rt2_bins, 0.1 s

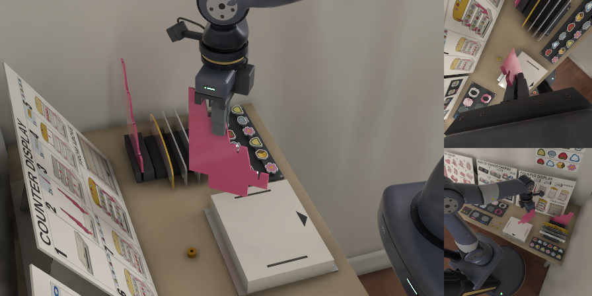R 448 -130 219, 1 -1 -100, -49 -87 0, 4. Base. Camera 591 583 788, -15 -75 -65, -98 18 3

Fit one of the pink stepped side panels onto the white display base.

0 121 141 127 128 128 145 255 128 128 128
